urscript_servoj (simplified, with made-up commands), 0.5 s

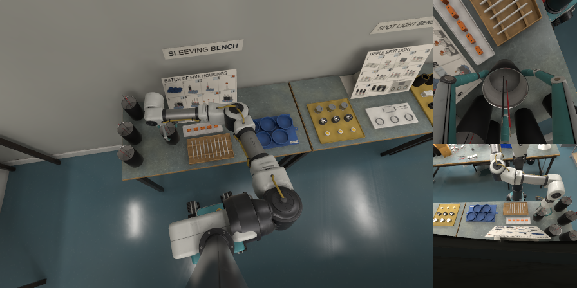R joints 75 3 -91 79 75 -85 -37, 571 133 114, 0 0 -100, -40 92 0, 83, tips 0 -47 199, 42 25 199, -41 24 200. Torso joints 438. Base. Camera 37 -17 1157, 35 -9 -93, -24 -97 0
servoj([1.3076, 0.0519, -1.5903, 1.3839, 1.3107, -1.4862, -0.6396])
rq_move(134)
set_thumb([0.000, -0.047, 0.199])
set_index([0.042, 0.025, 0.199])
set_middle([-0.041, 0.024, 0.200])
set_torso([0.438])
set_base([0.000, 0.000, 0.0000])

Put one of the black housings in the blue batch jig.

servoj([1.3699, 0.0646, -1.5597, 1.4304, 1.3650, -1.5369, -0.6177])
rq_move(156)
set_thumb([0.000, -0.026, 0.196])
set_index([0.015, 0.007, 0.194])
set_middle([-0.014, 0.008, 0.194])
